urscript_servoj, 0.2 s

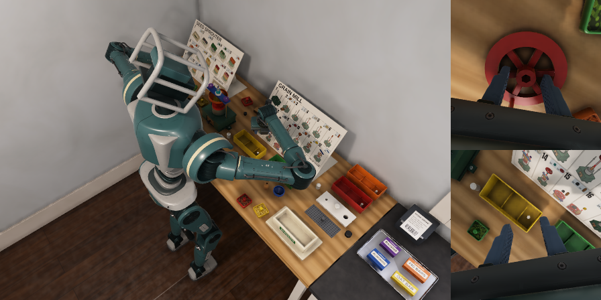R joints 79 47 -84 121 -105 73 23, 422 -102 198, 22 27 -94, 78 -62 0, 41. L joints 82 86 -118 87 -89 54 16, 331 553 24, 0 0 -100, 26 -97 0, 47. Torso joints 490. Base. Camera -333 -783 1371, 38 47 -79, 78 -63 0
servoj([1.3808, 0.8144, -1.4634, 2.1102, -1.8369, 1.2815, 0.4032]) # right
rq_move(159) # right
servoj([1.4235, 1.4974, -2.0596, 1.5222, -1.5530, 0.9346, 0.2864]) # left
rq_move(145) # left
set_torso([0.490])
set_base([0.000, 0.000, 0.0000])

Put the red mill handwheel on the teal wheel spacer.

rq_move(238) # left
set_base([0.000, 0.000, -0.0001])
